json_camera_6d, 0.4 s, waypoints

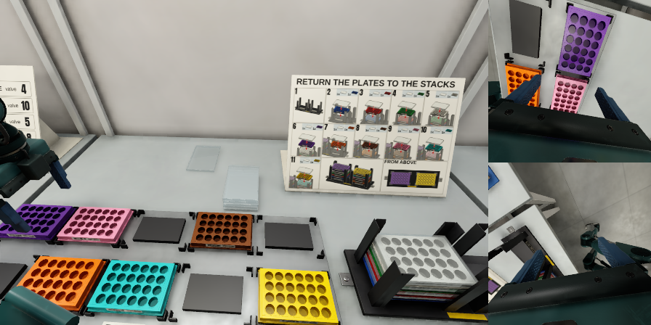R 458 223 164, -1 78 63, -30 60 -74, 104. L -403 82 461, -1 79 61, 6 -61 79, 104. Base. Head 21 39. Camera 443, 0 -78 -62
{"right": {"position": [0.458, 0.223, 0.164], "rotation": [0.954, 0.192, -0.230, -0.299, 0.597, -0.744], "gripper": 0.104}, "left": {"position": [-0.403, 0.082, 0.461], "rotation": [-0.998, -0.041, 0.039, 0.056, -0.610, 0.790], "gripper": 0.104}, "base": [0.000, 0.000, 0.000], "head": [0.359, 0.673]}

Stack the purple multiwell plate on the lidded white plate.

{"right": {"position": [0.458, 0.223, 0.164], "rotation": [0.954, 0.191, -0.230, -0.299, 0.597, -0.745], "gripper": 0.104}, "left": {"position": [-0.467, 0.089, 0.482], "rotation": [-0.998, -0.041, 0.040, 0.056, -0.610, 0.790], "gripper": 0.104}, "base": [0.000, 0.000, 0.000], "head": [0.359, 0.673]}
